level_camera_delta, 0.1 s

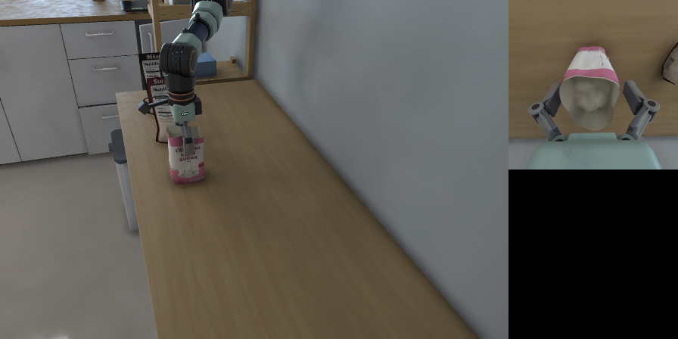R -158 582 919, 0 100 0, -33 0 94, 96. Base. Camera 689, 3 58 81, 100 -5 0

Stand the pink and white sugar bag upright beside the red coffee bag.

R500461500500500500500 B500500500
